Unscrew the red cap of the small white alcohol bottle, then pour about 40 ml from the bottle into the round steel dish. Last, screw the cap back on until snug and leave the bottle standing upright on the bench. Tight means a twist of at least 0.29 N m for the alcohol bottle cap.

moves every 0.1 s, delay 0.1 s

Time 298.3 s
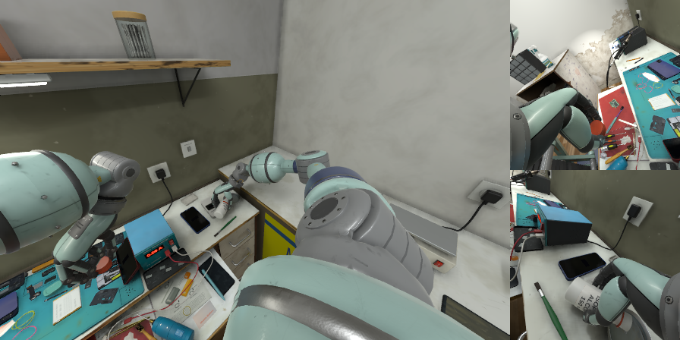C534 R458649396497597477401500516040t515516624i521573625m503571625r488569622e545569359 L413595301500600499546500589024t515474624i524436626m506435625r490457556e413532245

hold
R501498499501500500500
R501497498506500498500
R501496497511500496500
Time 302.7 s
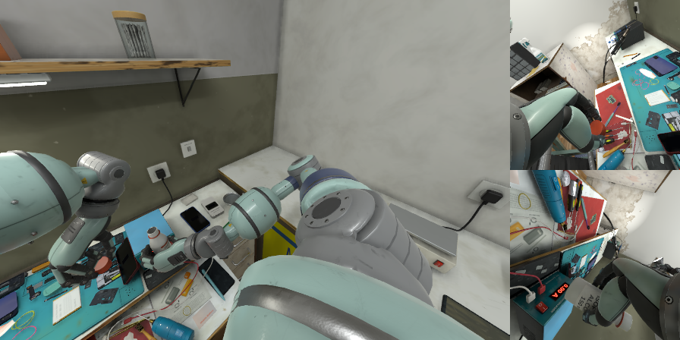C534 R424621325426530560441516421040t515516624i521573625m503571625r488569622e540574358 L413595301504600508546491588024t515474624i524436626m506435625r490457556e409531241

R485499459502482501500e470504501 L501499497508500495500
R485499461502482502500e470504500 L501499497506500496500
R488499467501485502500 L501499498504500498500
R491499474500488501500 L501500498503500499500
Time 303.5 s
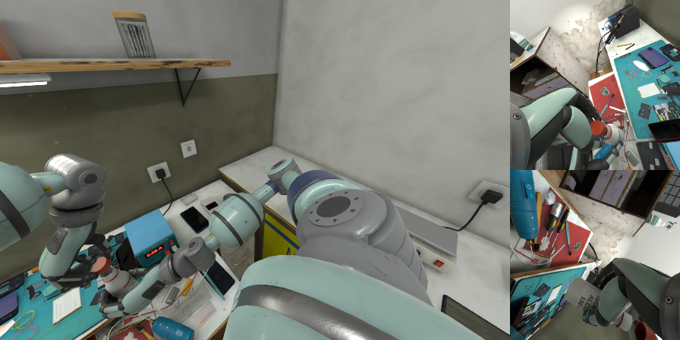C534 R413620300408526530474517405040t516516624i521573625m503571625r488569622e525577358 L413595301511597521545476586024t515474624i524436626m506435625r490457556e402531234

hold
R501499500
hold
L500501497502500499500
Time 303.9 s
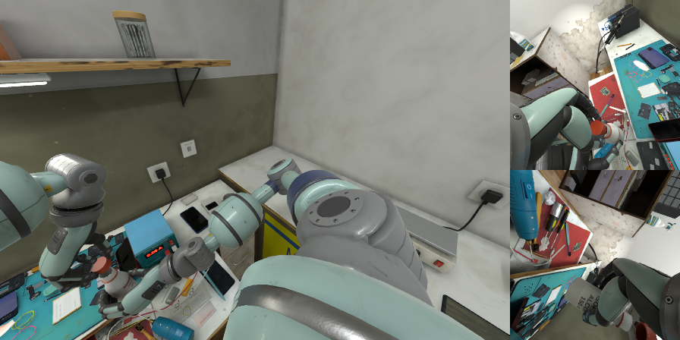C534 R413620300408527530474517405040t516516624i521573625m503571625r488569622e525577358 L413595301511597521545476586024t515474624i524436626m506435625r490457556e402531234

L500503496504500498500
Rt500532491m501490497 L500504495504500498500
L499504495504500498500e494504492
L499505495504500498500
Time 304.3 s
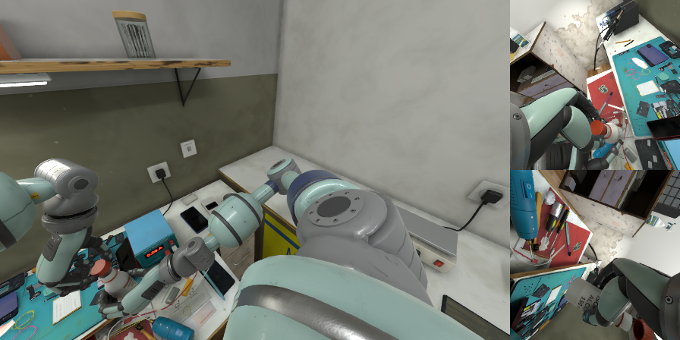C534 R413620300408527530474517405040t515516624i521573625m504571625r488569622e525577358 L412596300513596526544471585024t515474624i524436626m506435625r490457556e400532231

L499504495505500497500
L500505496505500497500
L501505497505500497500
L502505499506500497500
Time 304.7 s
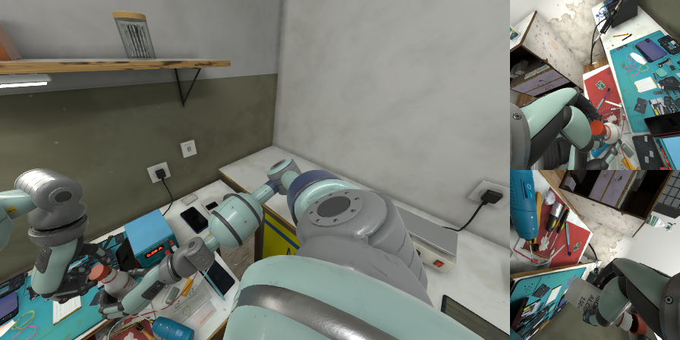C534 R413620300408527530474517405040t515516624i521573625m504571625r488569622e525577357 L411598298517593532543464583024t515474624i524436626m506435625r490457556e396533226

L502503500505500498500
L503502502
L504501503498500501500
L504500504496500502500
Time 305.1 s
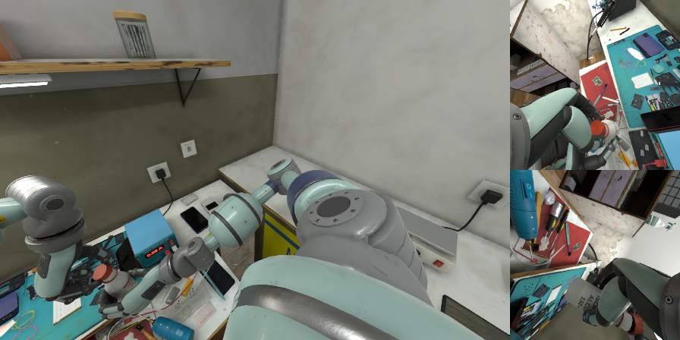C534 R413620300408527530474517405040t515516624i521573625m504571625r488569622e525577358 L412600299519591537542458581024t515474624i524436626m506435625r490457556e395535223

L504499504492500504500
L504500503488500506500
L504501503486500508500e522512531
L504502503485500509500e525516533
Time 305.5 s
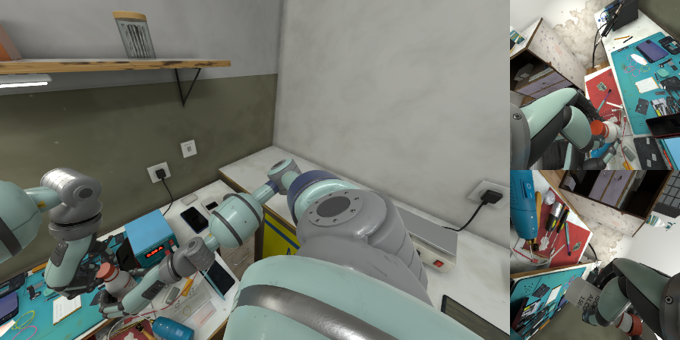C534 R413620300408527530474517405040t516516624i521573625m504571625r488568621e525577358 L412601300513596524544473586024t515474624i524436626m506435625r490457556e400534231

L504504502484500508500
L503504501485500508500
L503503500489500506500
L503501499495500503500
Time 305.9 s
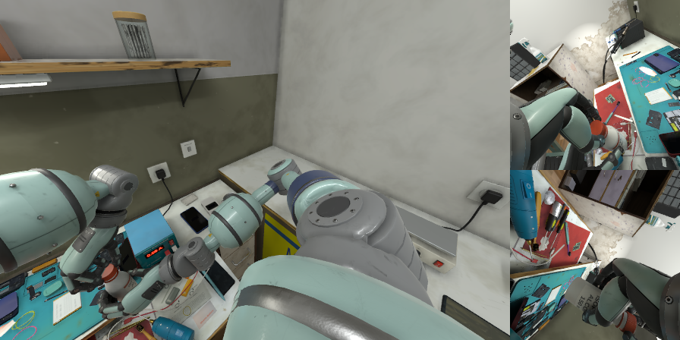C534 R413620300408526530474517405040t516516624i521573625m504571625r488568621e525577357 L413603301503600504546495589024t515474624i524436626m506435625r490457556e409538242

hold
hold
hold
hold
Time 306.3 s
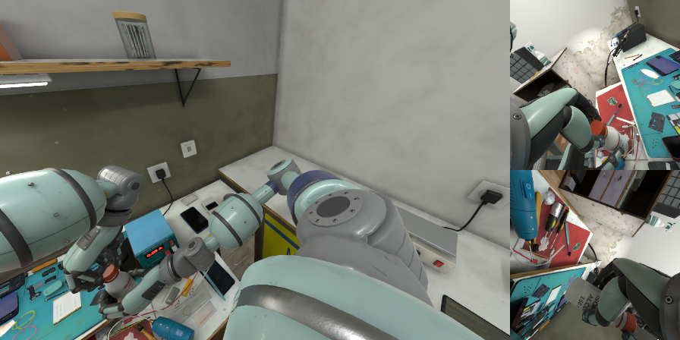C534 R413620300408527530474517405040t516516624i521573625m504571625r488568621e525577358 L413603301500600500546500589024t515474624i524436626m506435625r490457556e412538245

L502500499500514500500e499505500
L501500498500529500500e492504493
L501500497500541500500e486505487
L502500498500548500500e482504482
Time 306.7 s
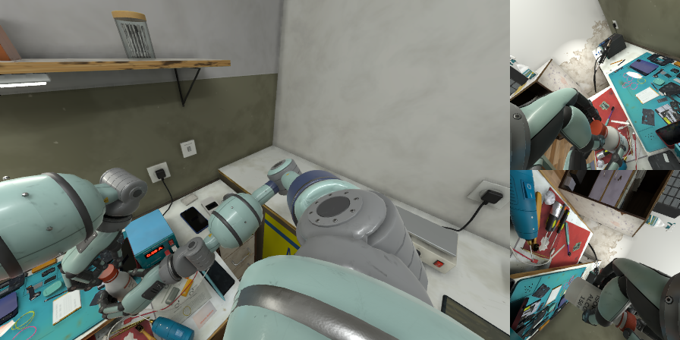C534 R413620300408527530474517405040t516516624i521573625m504571625r488568621e525577357 L413603301500600500563500578024t515474624i524436626m506435625r490457556e409538242

L502500498499550500500e480501478
L501499498499551500500
L501501498500552500500
L501500498500552500500e475496463
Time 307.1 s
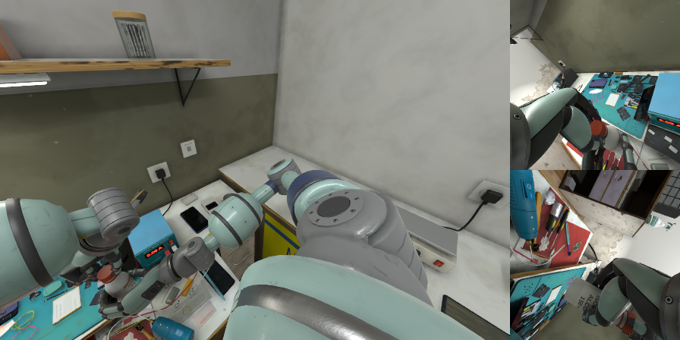C534 R413620300408526530474517405040t516516624i521573625m504571625r488569622e525577357 L413603300500600500600500505024t515474624i524436626m506435625r490457556e401536233

L501500498499551500500
L501501498499551499500
L501501498500551499500
L501501498500551499500
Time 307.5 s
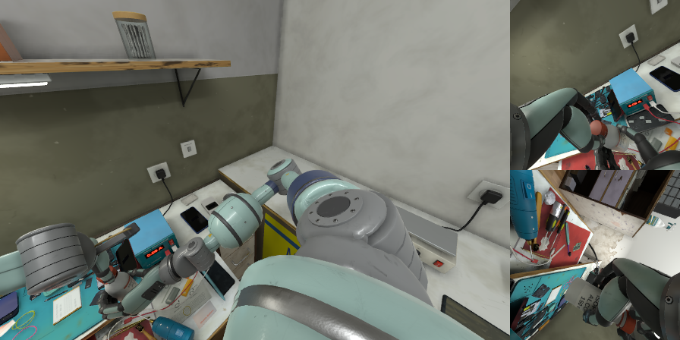C534 R413620300408526530474517405040t515517624i521573625m504571625r488569622e525577358 L413603300500600499582500442024t515474624i524436626m506435625r490457556e392533218

L501501498500548499500
L501501498500545499500e494494478
L501501498499539498500e499486489
L501501499499533498500
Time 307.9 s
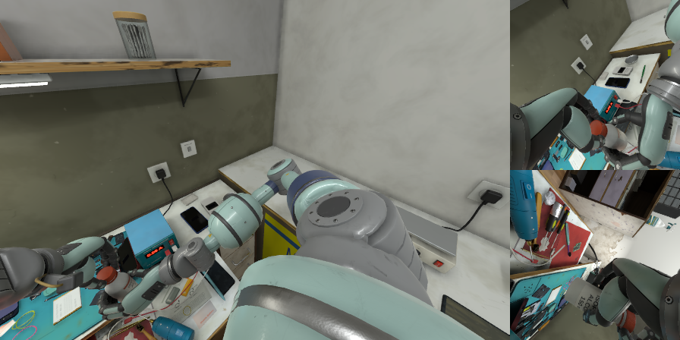C534 R413620300408527530474517405040t515517624i521573626m504571626r488569622e525577358 L413603300499600499515500401024t515474624i524436626m506435625r490457556e387530203

L501501499500525499500e501496501
L501500499500513499500
hold
hold
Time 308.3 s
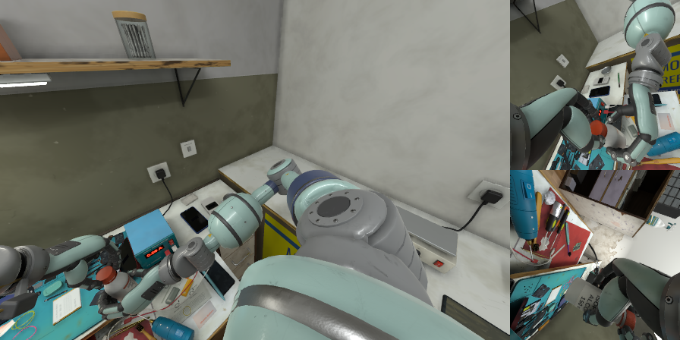C534 R413620299408526530474517405040t515517624i521573626m504571626r488569622e524577357 L413603300500600500485500401024t515474624i524436626m506435625r490457556e387525201

Lt503482495i498512496m500508497
Lt501492499i499505499m500504499
Lt500501500i500499500m500500501
Lm500499500
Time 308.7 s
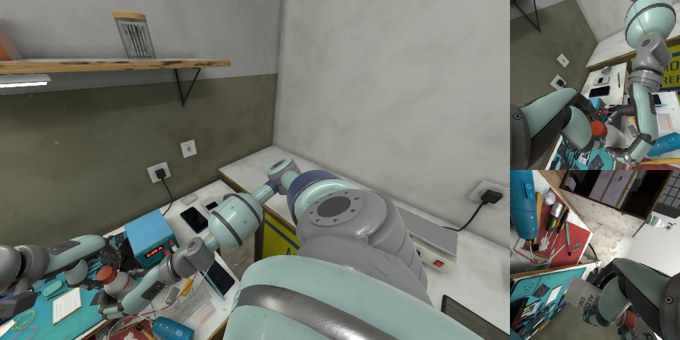C534 R413620300408526530474517405040t515517624i521573626m504571626r488569622e524577357 L412603300500600500486500401024t515475624i524436626m506435625r490457556e387525201

Li500499500
Lt500500499i500499500m500499500
Lt500502500i500498500m500498500
Lt500506500i500494500m500494500r500501502
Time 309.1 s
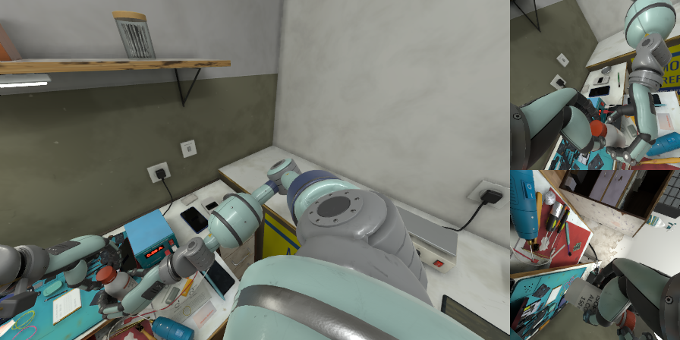C534 R413620300408526530474517405040t515517624i521573626m504571626r488569622e524577358 L412603300500600500486500401028t515476624i524433626m506433625r490457556e387525201

Rt502532492m500488497 Lt500507500i499489499m500491499r500501505
L502500499t500504500i500492499r500503507
Lt500500501i500497499m500497500r500502507
Lt500499500r500501505
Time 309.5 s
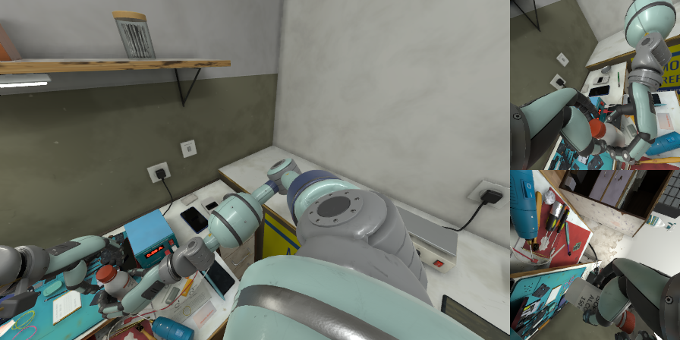C534 R413620300408526530474517405040t515516624i521573625m504571626r488569622e525577358 L412603300500600499486499401043t515482624i523424625m506425625r490459561e387525201

Lr500500503
L502499499500493500500i500501500m500501500e499510503
L502499499500482501500r500500501e497517501
L503500498500473501500e497524504
